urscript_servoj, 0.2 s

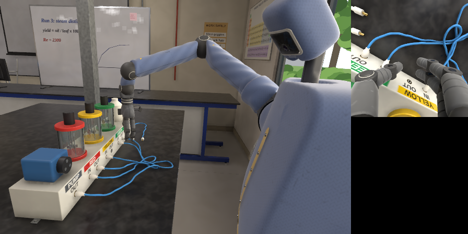R joints 126 38 -132 100 -67 24 11, 797 -308 1019, 0 1 -100, -72 69 0, 31, tips 0 -27 177, 15 26 178, -15 26 178. Torso joints 650. Base. Camera 193 603 1446, 32 -90 -28, -94 -35 4
servoj([2.1991, 0.6600, -2.3015, 1.7446, -1.1728, 0.4163, 0.1843])
rq_move(203)
set_thumb([0.000, -0.027, 0.177])
set_index([0.015, 0.026, 0.178])
set_middle([-0.015, 0.026, 0.178])
set_torso([0.650])
set_base([0.000, 0.000, 0.0000])

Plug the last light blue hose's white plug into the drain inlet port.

servoj([2.2448, 0.6909, -2.3902, 1.7013, -1.1631, 0.4434, -0.2106])
rq_move(204)
set_thumb([0.000, -0.028, 0.177])
set_index([0.015, 0.025, 0.178])
set_base([0.000, 0.000, -0.0006])
